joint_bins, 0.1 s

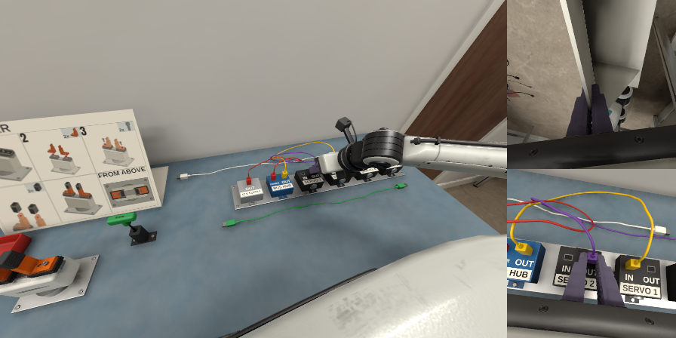R joints 79 87 -93 133 47 -61 64, 451 -369 915, 58 -7 -81, -12 -99 0, 15. L joints 71 112 -119 69 125 -82 -141, 17 617 808, -21 -49 -85, 96 5 -27, 3. Torso joints 363. Base. Head -20 46. Camera 144 -27 1333, 65 -24 -72, -34 -94 0

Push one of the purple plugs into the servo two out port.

127 128 127 128 127 129 129 0 128 128 128 128 128 128 128 1 128 128 128 128 128 128
